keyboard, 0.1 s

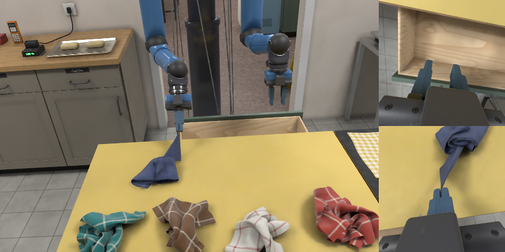R -85 670 1032, -2 72 -69, -100 -1 2, 1. L 295 658 1165, 0 99 -13, -100 1 1, 34. Base. Camera 1547, -4 54 84, 100 7 0

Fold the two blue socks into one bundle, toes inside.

R> r1 w2 x1
